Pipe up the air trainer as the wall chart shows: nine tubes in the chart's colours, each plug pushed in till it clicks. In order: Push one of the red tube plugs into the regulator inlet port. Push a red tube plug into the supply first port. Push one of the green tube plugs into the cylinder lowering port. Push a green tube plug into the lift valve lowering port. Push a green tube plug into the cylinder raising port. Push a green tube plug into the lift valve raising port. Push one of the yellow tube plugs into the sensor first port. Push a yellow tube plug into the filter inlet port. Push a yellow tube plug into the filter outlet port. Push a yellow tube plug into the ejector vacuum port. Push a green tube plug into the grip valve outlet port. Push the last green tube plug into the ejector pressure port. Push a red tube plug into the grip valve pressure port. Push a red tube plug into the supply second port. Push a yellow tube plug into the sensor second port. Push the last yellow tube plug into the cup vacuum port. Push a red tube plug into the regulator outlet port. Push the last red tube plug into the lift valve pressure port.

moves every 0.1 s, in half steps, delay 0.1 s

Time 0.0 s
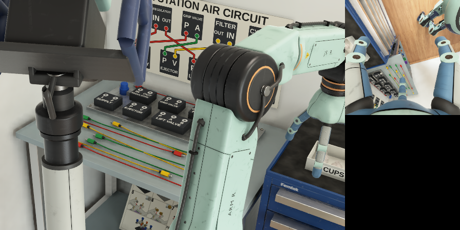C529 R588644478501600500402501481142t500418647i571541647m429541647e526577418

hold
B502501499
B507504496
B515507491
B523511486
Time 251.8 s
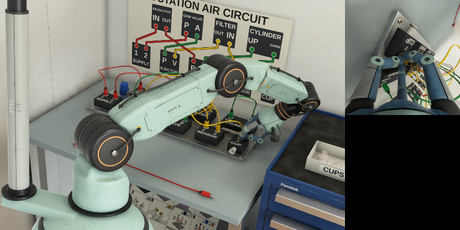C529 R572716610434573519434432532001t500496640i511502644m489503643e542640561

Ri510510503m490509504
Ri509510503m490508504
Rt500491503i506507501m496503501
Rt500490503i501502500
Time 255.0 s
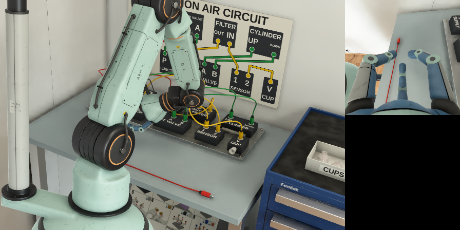C529 R468701600419554522556563554029t500478647i519511647m480511647e493590558

R427538504444532511500
R423544503444534511500
R425548504448532508500
R431552506454528507500
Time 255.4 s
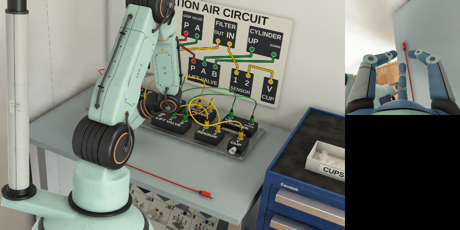C529 R452711600419556518558581509029t500478647i519511647m480511647e489594566

R439552507463522504500
R455548506479512503500
R473536504494504501500
R489520502
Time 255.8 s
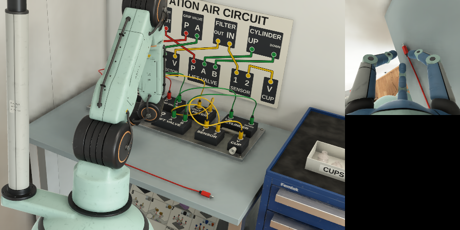C529 R441721602420557516556582489029t500478647i519511647m480511647e486600576

R496508502
hold
hold
R492500502
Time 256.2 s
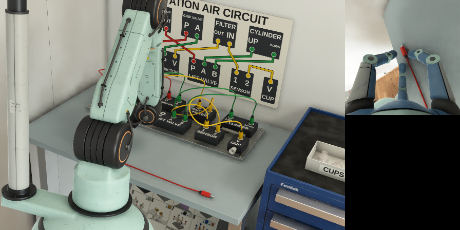C529 R441722602420557517556582489029t500478647i519511647m480511647e486601577

R481504504
R474508506501502498500
R476508508
R481510506
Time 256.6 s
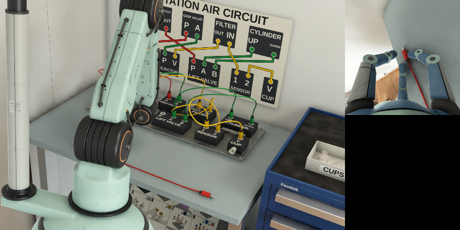C529 R437723603420558518557582489029t500478647i519511647m480511647e484602578

R489514505
R494514501
R500512500t500505500i496497500m504497500
R500510500m504498500
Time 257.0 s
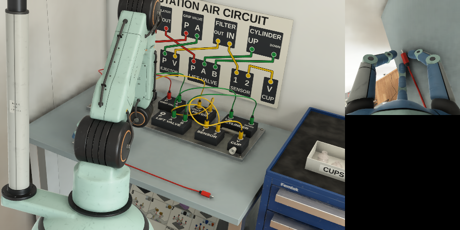C529 R435726604420558518557582489027t500478647i519509647m481509646e482604581

R500512500t500505500i495499500m504499500
Rt500505500i495500500m505500500
Rt500501499i498503500m501503500
Rt500507497i491499496m509499497
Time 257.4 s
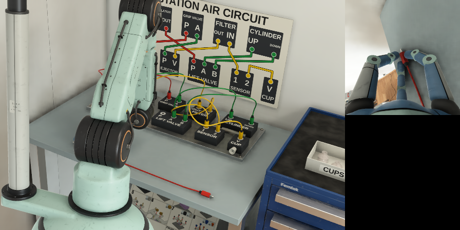C529 R435727604420558518557582489015t500484647i515504646m485504646e483605582

Rt500514492i481493489m519494490
Rt500521487i472488480m528488481
Rt500518489i472488480m528489480
Rt500513492m525492482
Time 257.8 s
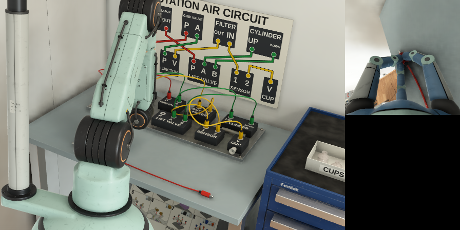C529 R435728604420558518557582489002t500494641i511501643m489500643e483606582

Rt500512493
Rm526492482
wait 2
R500486500
R501464503
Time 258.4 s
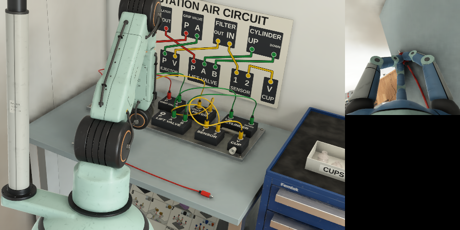C529 R435727604420558518557582489002t500495641i511502643m489501643e482604581

R505434511503494495500
R510410524507484490500
R522402549510472482500
R533406573511464473500
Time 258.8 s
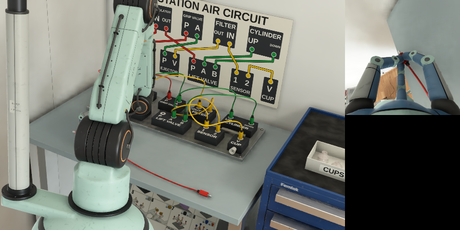C529 R436712607422562514562579497002t500495641i510502644m489501643e478591566

R540412587511462466500
R545422591507464461500
R546432592503470456500
R548438596501476452500
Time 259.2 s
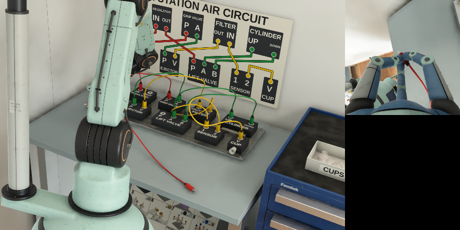C529 R445695623437578501576562519002t500495641i510502644m489501643e475587561

R552446601499482448500
R556456603497488444500
R556468603497496440500
R557480602500500437500
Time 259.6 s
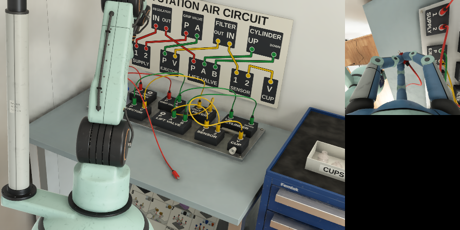C529 R459682647476597493592525530002t500495641i510502644m489501643e470594572

R559500598501504435500
R558520593502508436500
R557540590506508434500
R556556582510508436500
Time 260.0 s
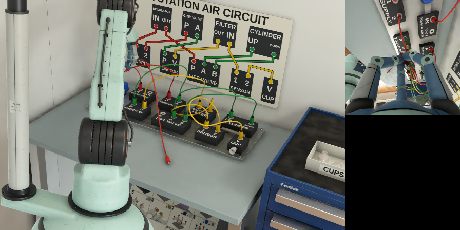C529 R472681666517598494595485526002t500495641i510502644m489501644e465607585

R554572578511508437500
R551584571512506440500t500513492i474488480m526490481
R539590556511502452500
R527584535510500468500
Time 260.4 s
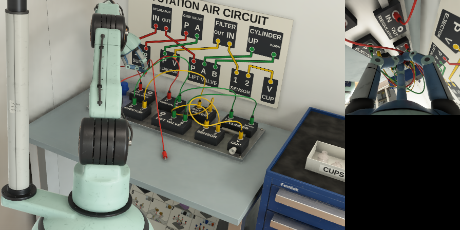C529 R484694684558581498580443517001t500495641i510502644m489501644e458630600

R513562516504500483500
R505546503
R500528500501498498500
R498514499
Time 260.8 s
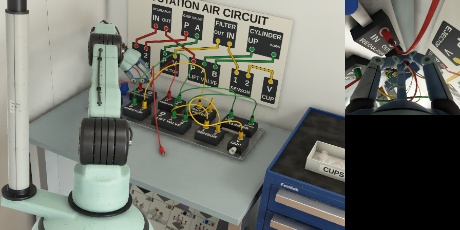C529 R488708689570572501571431514001t500496641i510503644m489502644e456644604

R498508499
hold
hold
hold
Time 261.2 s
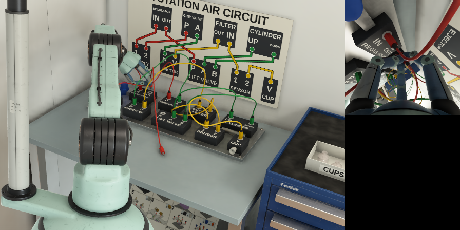C529 R488709689570572502571431514001t500496641i510503644m489502644e455644604

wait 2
R500502500
R498508499
R497512498498498499500
R498514499
R500514500
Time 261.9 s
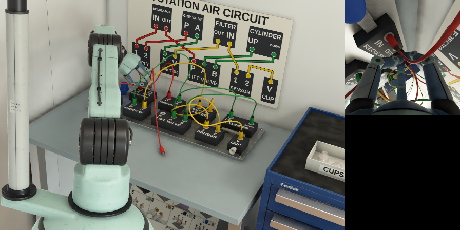C529 R488710689570571502570430515001t500496641i510503644m489502644e455644604

R500512500
R500512500
hold
hold
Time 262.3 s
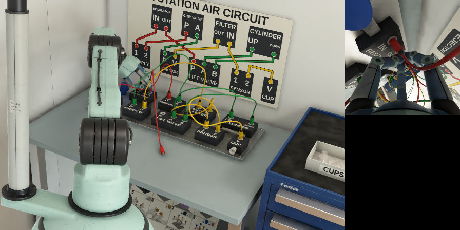C529 R488713689570571502570430515001t500496641i510503644m489502644e455646605

hold
hold
R500508500
R500512500
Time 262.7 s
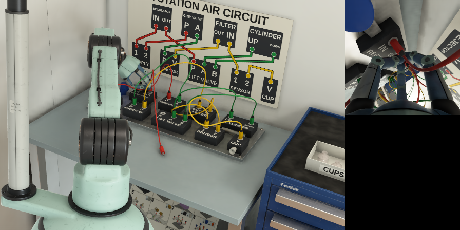C529 R488713689570571502570430515001t500496641i510503644m489502644e455646605

R500516500
R500518500
R500520500i473487480m527488480
R500520500
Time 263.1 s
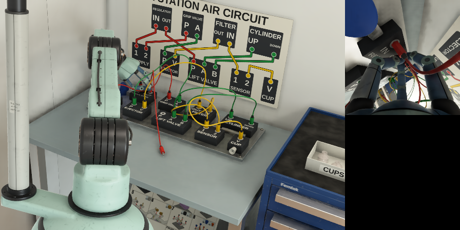C529 R488715689570571502570430515001t500497640i510504644m489503644e455647605

hold
hold
hold
hold
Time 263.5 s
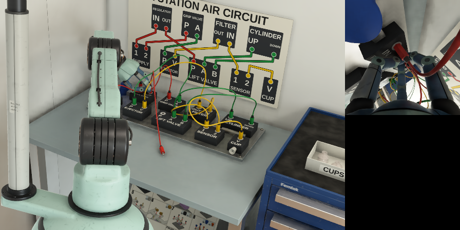C529 R487716689570571502570430515000t500498640i510505644m489503644e455648605

R500504500
R500496500t500506496i477488484m523490484
R500492500t500495502i491496495m510498495
R500490500t500483506i505505501m495506501
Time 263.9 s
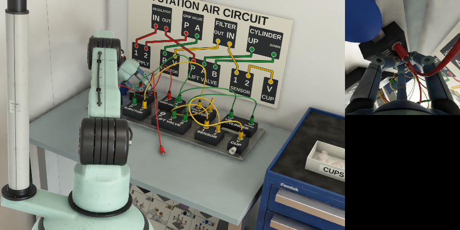C529 R487716689570571502570430515000t500498640i510504644m489502644e455648605

Rt500482506i509508502m491509502
R500494500i510510503m490510503
Rt500489503i509508502m492510502
Rt500490503i503503501m497504501
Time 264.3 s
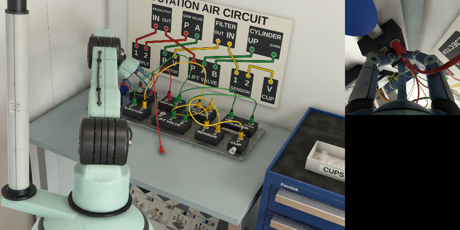C529 R488714689570571502570430515022t500484645i518510646m481509646e455647605

Rt500489503i501500500m500501500
Rt500488504i499499500m502498500
Rt500488504i499499500
Rt500487504
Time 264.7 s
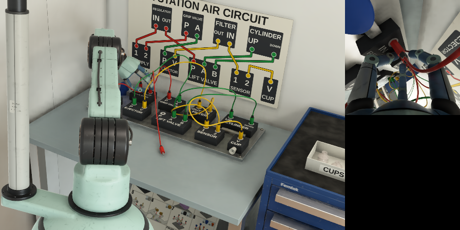C529 R488714689570571502570430515027t500483645i520512647m480512647e455647605

Rt500486504
Rt500485504
hold
Rt500485505
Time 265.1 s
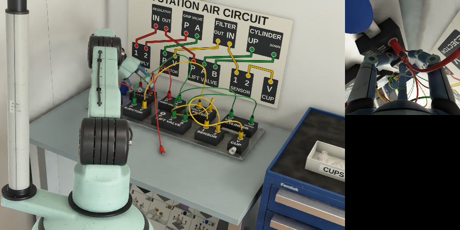C529 R488713689570571502570430515026t500481645i519511647m481511647e455646605

Rt500484505
R494506498
R484496499t500483505
R470482499
R447456500
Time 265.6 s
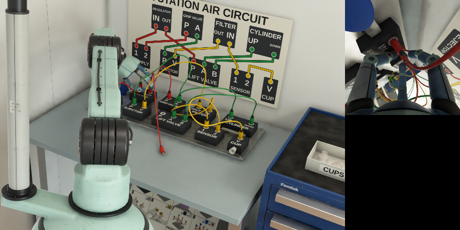C529 R487712689570571502570430515028t500478647i519511647m481511647e455646605

R430432496494498501500
R441428472477490509500t500500499
R464438446458480515500t500504499
R490454433447474517500t500507498
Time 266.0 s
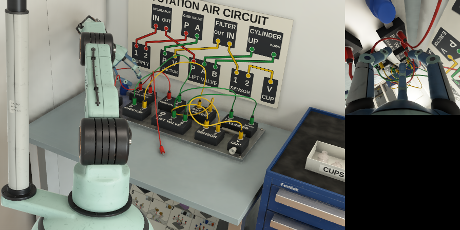C529 R474699685567574497572436526037t500465650i519511647m481511647e449638601

R505472428443472517500t500508498
R513486427443470517500t500508498
R520492424442470518500t500507499
R523496424445470521500t500505498i496497498m504498498
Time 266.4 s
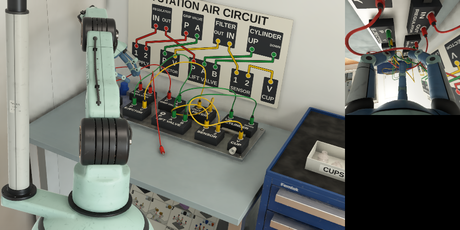C529 R474693668561577480567464564031t500474647i519511647m481511647e453626597

R526504423447470522500t500503499i500499500m499500500
R530510424447470524500m499500500
R531514427447470524500i502501501m498501501
R532520425448470527500
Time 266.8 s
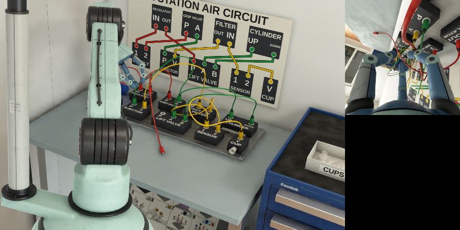C529 R479694653556575465554499584026t500478646i518510646m482510646e457620594

R533524423448472530500
R536528423449472533500
R535530424452470535500
R533536426454470536500
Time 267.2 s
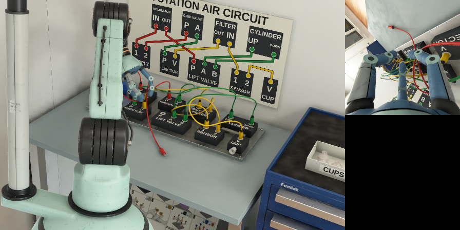C529 R486699636550570449530541586028t500478646i519511647m481511647e462615592

R533540426454472536500
R534546429455472537500
R532550435460472538500
R529556443465474537500
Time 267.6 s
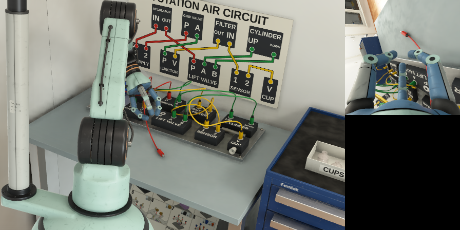C529 R494709618544562435492575566028t500478646i519511647m481511647e469616592

R523556453473478530500
R515546467484488516500
R512536479
R507520490
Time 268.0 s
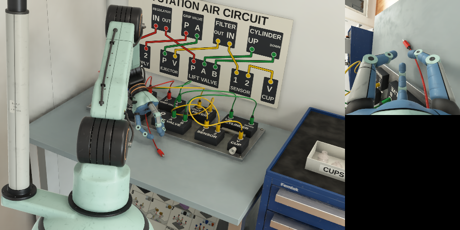C529 R499719609543558430470582549028t500478646i519511647m481511647e471620594

R502508497
hold
hold
hold
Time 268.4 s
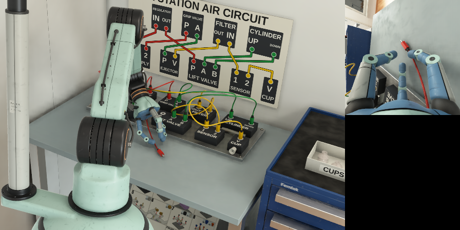C529 R500721608543558430470582550028t500478646i519511647m481511647e472620595

hold
hold
hold
hold
R496500495500494500500
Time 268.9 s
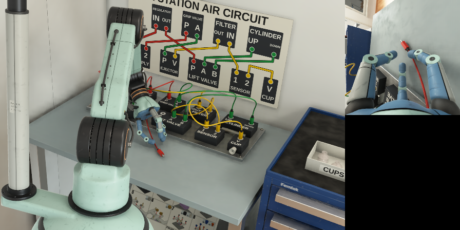C529 R500721608543558431470581550028t500478646i519511647m481511647e472620595

R493500488500486500500
R491500482500478500500
R487500479500474500500
R488500482500478500500
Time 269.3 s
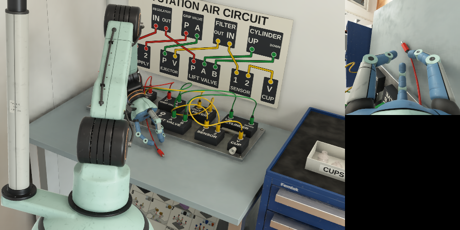C529 R498721605551558436464582546028t500478646i519511647m481511647e468616592

R490500486500484500500
R496500492498490499500
hold
hold
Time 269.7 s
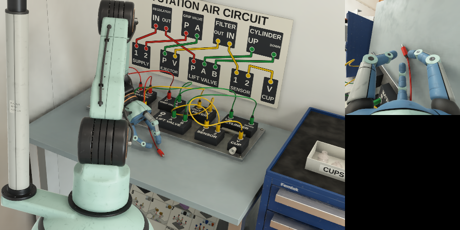C529 R497721603558557442460582541028t500478646i519511647m481511647e465614591

hold
hold
hold
hold
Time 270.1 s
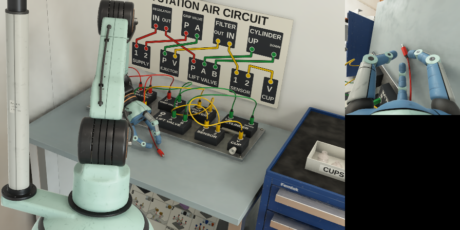C529 R497721603558557442460582541028t500478646i519511647m481511647e465614591

hold
R508502491502500501500
R516504484
R520506482
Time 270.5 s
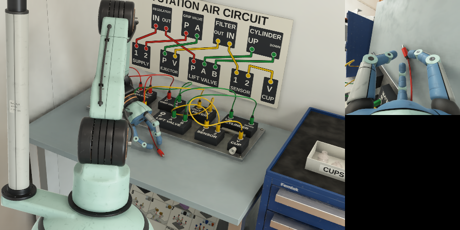C529 R499722602557558442460581542028t500478646i519511647m481511647e466613590

R520510482500502500500
R515514486
R507516490
R503514495
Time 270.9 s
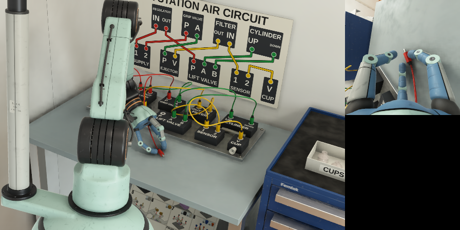C529 R502724599557558442460581542028t500478646i519511647m481511647e468614591

R501514498t500504500i495497500m505498500
R500512500
R500512500t500504500m505499500
Rt500504500i496500500m504500500
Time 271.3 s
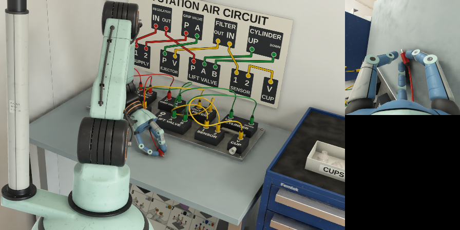C529 R502727598557558442460581542019t500481646i516506646m484506646e468615592

Rt500501500i498503500m501503500
Rt500506497i490499496m509499496
Rt500513493i481493489m519493490
Rt500521488i472488480m528488481
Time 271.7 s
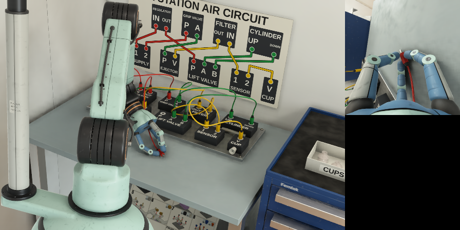C529 R502727598557558442460581542009t500488644i513503645m487503645e468616592

Rt500517489i472488479m528488480
Rt500512493
hold
Rt500510493
Ri473491480m526492481
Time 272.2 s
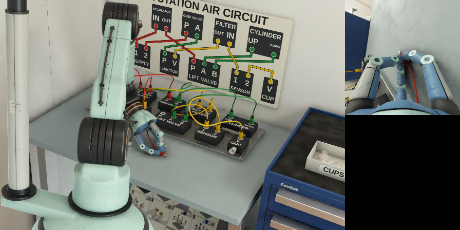C529 R502727598557558442460581542002t500494641i511501643m489500643e468616592

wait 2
R500486500t500510494
R501468503503500499500
R498444518511496498500t500511493i474490481m525491482
R494428534523492494500
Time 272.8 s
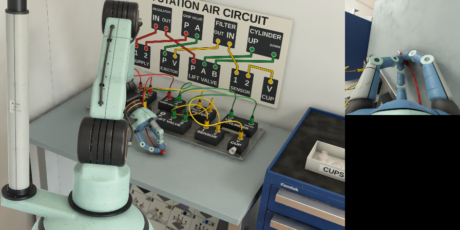C529 R502723599557559443460581544002t500494641i511501644m489501643e468610588

R488432543538492490500
R486442546553496486500
R485454543559504484500
R485464536559510487500
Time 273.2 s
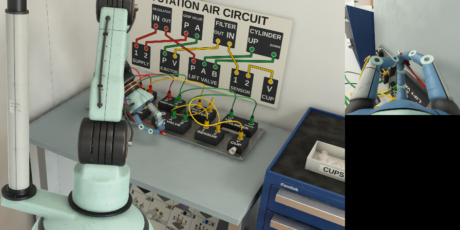C529 R499709609565569467464566566002t500494641i511501644m489501643e465597575

R484472528559512492500
R484476523559514494500
R484478520560516497500
R484482516559518502500
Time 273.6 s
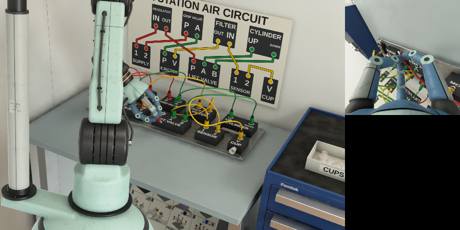C529 R496703616567574493475531592002t500494641i511501644m489501643e464589565

R483484515559520506500
R484486513558520508500
R484488513557520512500
R484492513555520516500
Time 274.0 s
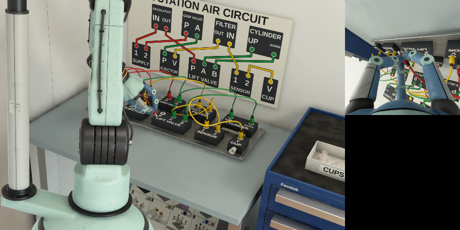C529 R492700620564575517489487599002t500494641i511501644m489501643e464584556

R487494513551520518500
R485494514550520519500
R487496515547520523500
R490500518544518525500
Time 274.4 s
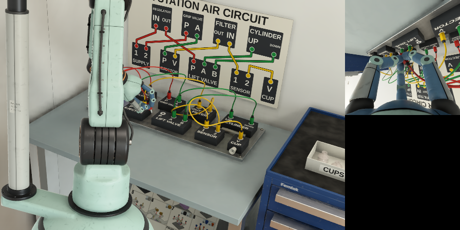C529 R489698623557573537508451587002t500494641i511501644m489501643e465582551

R497506522540518527500
R506510531537518528500
R527524550526512522500
R545536565517508514500
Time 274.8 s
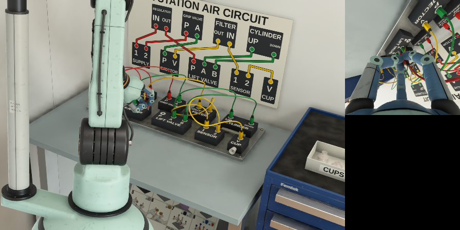C529 R488699628549572549528433569002t500494641i511501644m489501643e466582551

R554540566
R552536559503500502500
R537524542502500501500
R524514526
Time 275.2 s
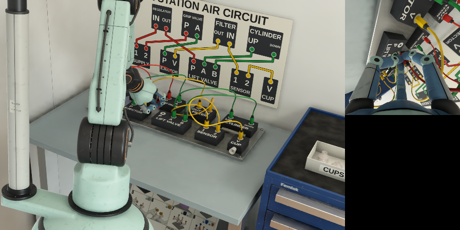C529 R498707642546571553535431563002t500494641i511501644m489501643e470589564

R514506515
R507504507
hold
R502500501
